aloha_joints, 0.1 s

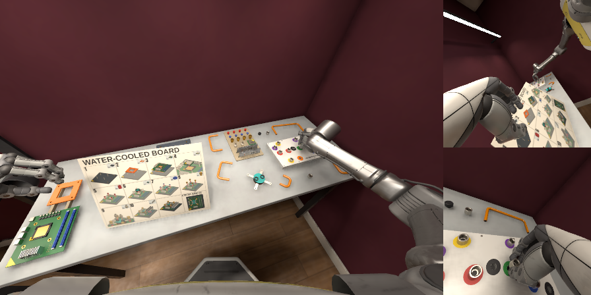R joints 31 55 -40 89 30 -59 60, 710 -459 856, 4 1 -100, 94 -34 4, 11, tips 16 35 134, 26 62 136, 7 62 135, -11 47 60. L joints -40 63 57 126 137 -70 -48, 329 447 1109, 23 -44 -87, -49 72 -49, 29, tips 15 -28 134, 26 -73 135, 7 -74 135, -11 -44 71. Torso joints 760. Base. Camera 132 0 1459, 68 -1 -73, -1 -100 0
[-0.692, 1.099, 0.999, 2.203, 2.389, -1.229, -0.843, 0.28, 0.015, -0.028, 0.134, 0.026, -0.073, 0.135, 0.007, -0.074, 0.135, -0.011, -0.044, 0.071, 0.541, 0.968, -0.698, 1.548, 0.522, -1.033, 1.050, 0.10, 0.016, 0.035, 0.134, 0.026, 0.062, 0.136, 0.007, 0.062, 0.135, -0.011, 0.047, 0.060, 0.760, 0.000, 0.000, 0.000]

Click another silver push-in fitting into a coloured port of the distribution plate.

[-0.691, 1.099, 0.999, 2.204, 2.389, -1.229, -0.844, 0.28, 0.015, -0.028, 0.134, 0.026, -0.073, 0.136, 0.007, -0.074, 0.136, -0.011, -0.044, 0.071, 0.535, 0.958, -0.702, 1.534, 0.511, -1.021, 1.051, 0.00, 0.016, 0.047, 0.131, 0.025, 0.056, 0.133, 0.007, 0.057, 0.133, -0.011, 0.046, 0.060, 0.760, 0.000, 0.000, 0.000]
